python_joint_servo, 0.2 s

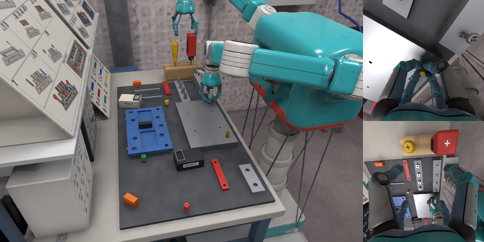R joints 105 92 -81 115 -64 97 95, 368 -363 271, 0 0 -100, -65 76 0, 100, tips 0 -57 123, 57 0 123, 0 57 123, -57 0 123. L joints 103 2 -88 85 -83 77 -4, 313 -114 51, 4 7 -100, -26 -96 -8, 5, tips 0 8 122, 10 0 122, 0 -11 122, -9 0 121. Torso joints 460. Base. Camera 625 780 636, -17 -79 -60, -98 21 1
right.servo_j([1.837, 1.610, -1.414, 2.002, -1.115, 1.693, 1.650])
right.gripper.move(0.100)
right.move_thumb(0.000, -0.057, 0.123)
right.move_index(0.057, 0.000, 0.123)
right.move_middle(0.000, 0.057, 0.123)
right.move_ring(-0.057, 0.000, 0.123)
left.servo_j([1.801, 0.028, -1.543, 1.479, -1.453, 1.341, -0.064])
left.gripper.move(0.005)
left.move_thumb(0.000, 0.008, 0.122)
left.move_index(0.010, 0.000, 0.122)
left.move_middle(0.000, -0.011, 0.122)
left.move_ring(-0.009, 0.000, 0.121)
torso.move(0.460)
base.move(0.000, 0.000, 0.000)

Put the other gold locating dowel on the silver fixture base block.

right.servo_j([1.837, 1.610, -1.415, 2.001, -1.115, 1.693, 1.649])
right.gripper.move(0.101)
right.move_index(0.056, 0.000, 0.124)
right.move_middle(0.000, 0.056, 0.124)
right.move_ring(-0.056, 0.000, 0.124)
left.servo_j([1.797, 0.025, -1.548, 1.476, -1.458, 1.337, -0.064])
left.gripper.move(0.000)
left.move_thumb(0.000, -0.010, 0.110)
left.move_index(-0.016, -0.002, 0.103)
left.move_middle(0.000, 0.018, 0.099)
left.move_ring(0.015, -0.002, 0.104)
